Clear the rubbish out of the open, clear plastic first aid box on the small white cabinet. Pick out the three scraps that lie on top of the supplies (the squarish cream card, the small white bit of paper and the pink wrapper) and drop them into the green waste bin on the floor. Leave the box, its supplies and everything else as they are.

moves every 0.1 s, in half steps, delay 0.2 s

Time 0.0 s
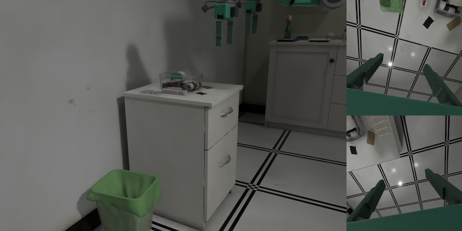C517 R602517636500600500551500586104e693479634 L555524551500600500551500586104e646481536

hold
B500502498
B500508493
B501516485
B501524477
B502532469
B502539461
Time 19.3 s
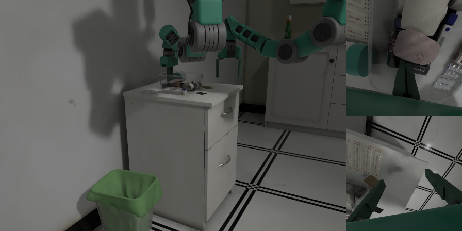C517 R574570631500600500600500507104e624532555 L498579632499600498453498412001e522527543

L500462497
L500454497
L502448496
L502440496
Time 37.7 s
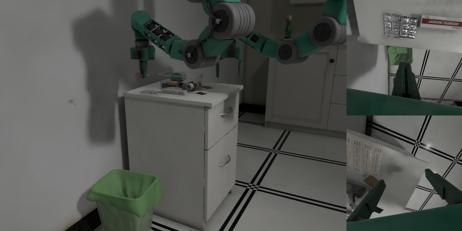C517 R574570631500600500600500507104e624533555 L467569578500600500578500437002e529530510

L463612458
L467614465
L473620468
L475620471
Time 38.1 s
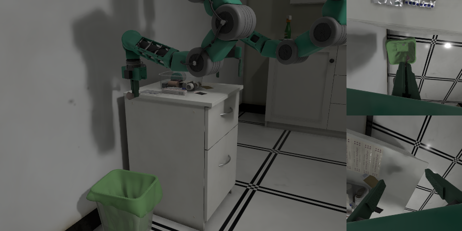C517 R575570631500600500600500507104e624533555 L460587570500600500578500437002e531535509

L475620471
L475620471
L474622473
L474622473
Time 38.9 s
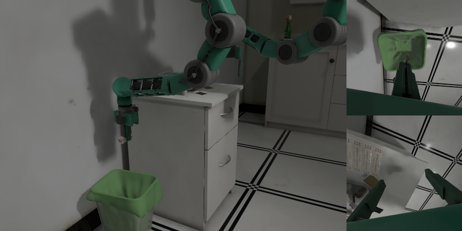C517 R575570631500600500600500507104e624533555 L451634558501600500578500437002e529545510

L475614474
L476610476
L479596479
L481580482
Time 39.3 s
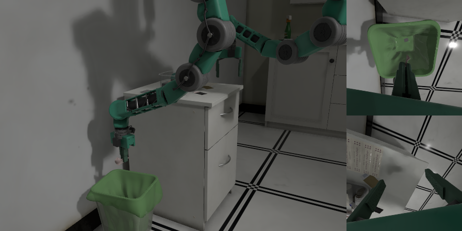C517 R575570631500600500600500507104e624533555 L445659552501600500578500437002e518548515

L485558486
L489542491498500501500
L495522494
hold
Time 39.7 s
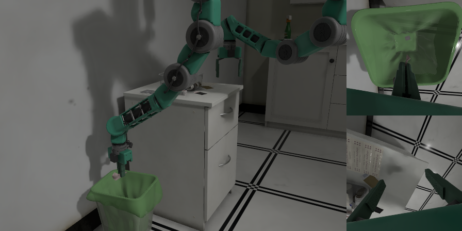C517 R574570631500600500600500507104e624533555 L442672549500600500578500437002e509548519

hold
hold
hold
L498498501500500500540
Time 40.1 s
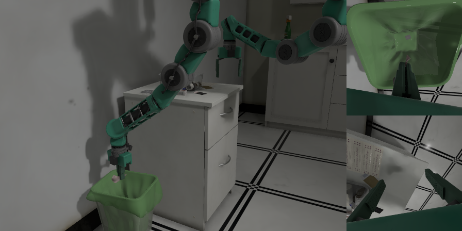C517 R575570631500600500600500507104e624533555 L442673549500600500578500437002e508548519

L498500501500500500540
L500500500500500500540
L501500502500500500540
L501500502500500500540
L500500500500500500540
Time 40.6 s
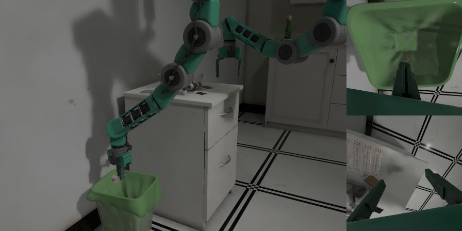C517 R574570631500600500600500507104e624533555 L442673549500600500578500437002e508548519

L500500500500500500540
L500500500500500500540
L500500500500500500540
hold
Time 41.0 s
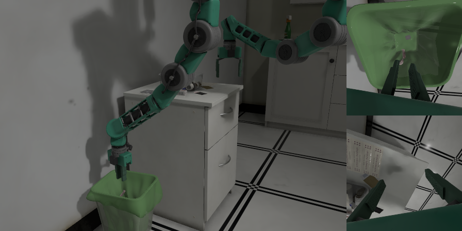C517 R574570631500600500600500507104e624533555 L442673549500600500578500437033e508548519

hold
hold
hold
hold
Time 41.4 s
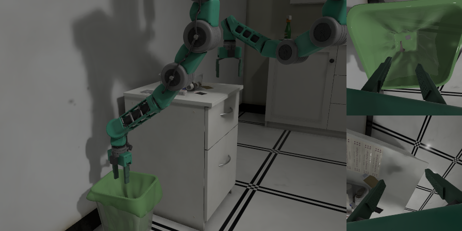C517 R575570631500600500600500507104e624533555 L442673549500600500578500437069e508548519

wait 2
L503488503
L507472505
L512452511
L517436514
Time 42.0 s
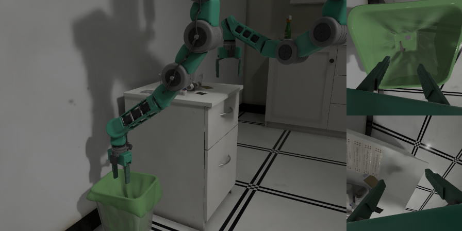C517 R574570631500600500600500507104e624533555 L443671549500600500578500437069e510549518

L521416519500498500500
L524400522500496500500
L527388525500494500500
L527384525500492497500
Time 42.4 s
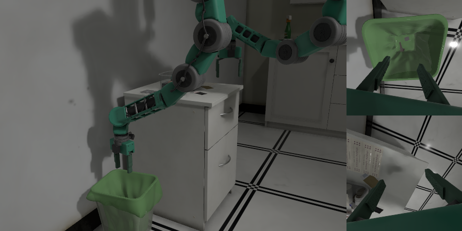C517 R574570631500600500600500507104e624532555 L447655553499600500578500438069e521548514

Re500502500 L528382526500490497500e537478481
L526378527500490497500
L528380526499490498500
L529380528499490498500
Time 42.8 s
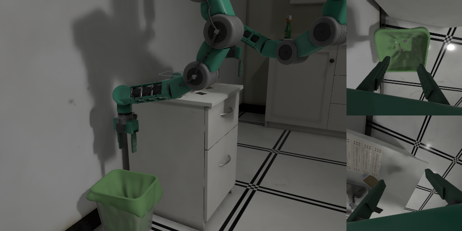C517 R575570631500600500600500507104e624533555 L451636557500600500581500442069e528546510

L529380528499488498500
L528378526500488497500
L528380526500488497500
L528380526500488497500
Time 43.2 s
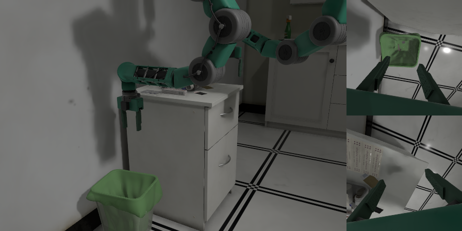C517 R575570631500600500600500507104e624533555 L457613562500600500585500448069e533542507

L529380528499488498500
L529380528499486498500
L533384532499486498500
L540386537500488497500
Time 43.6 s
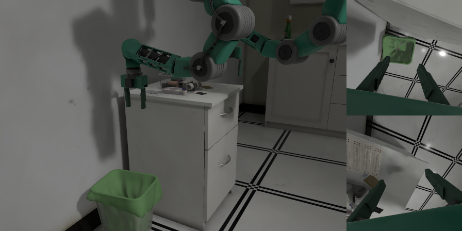C517 R575570631500600500600500507104e624533555 L463587567501600500590499456069e533537507

L548394546500488497500
L558404555499488498500
L569420565497488497500
L578436572499488498500
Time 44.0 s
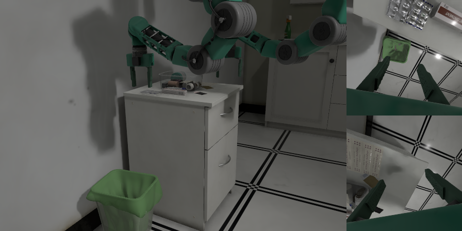C517 R574570631500600500600500507104e624533555 L471566576501600500593499464069e531531509

L586456579500488497500
L589474582500490497500
Re500502500 L592492585500490497500e490490535
L593502586500490500500
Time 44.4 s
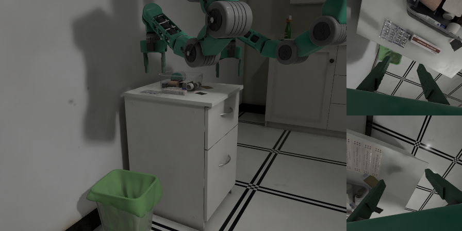C517 R574570631500600500600500507104e624533555 L487556590502600499596498471069e528527513

L593510586500492500500e495500544
Re500502500 L592512585500492497500e498498549
L587514583e502494551
L582514577502496499500e503494550
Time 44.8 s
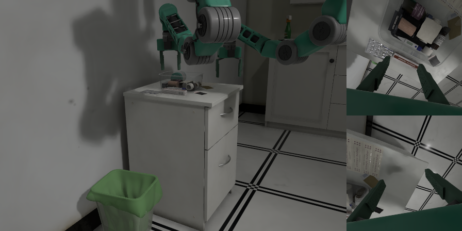C517 R575570631500600500600500507104e624533555 L505557607503600499597497477069e527526522

L570512566
L558508555
L540508540
L526506527
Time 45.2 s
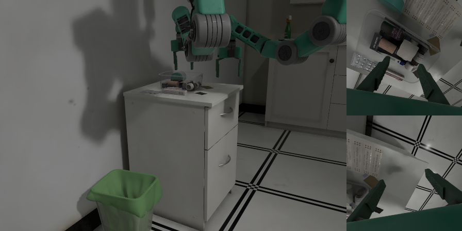C517 R575570631500600500600500507104e624533555 L518559619503600499598497479069e528525529

L513504512
hold
L500500500
hold
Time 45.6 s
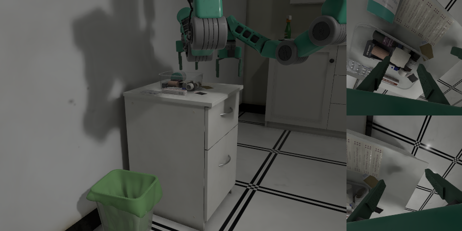C517 R575570631500600500600500507104e624533555 L523560624503600499598497479069e529526534

hold
hold
L494504502
L490512504
L490524504500498500500
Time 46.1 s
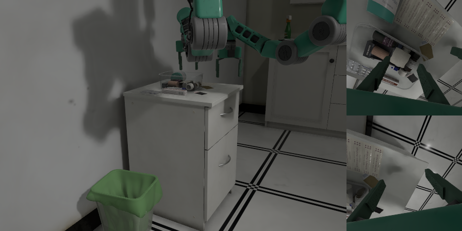C517 R575570631500600500600500507104e624533555 L523560624503600499598497479069e529526534

L491534502
L497544500500498500500
L497548500500498500500
L500546500
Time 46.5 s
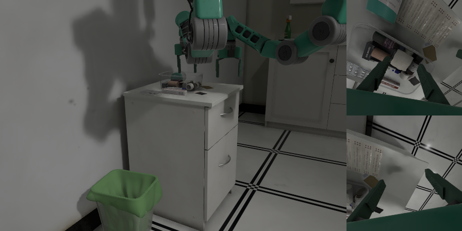C517 R574570631500600500600500507104e624533555 L521566624503600499598497480069e528529534

L500538500
L500528500
L500520500500500500460
L500510500500500500460
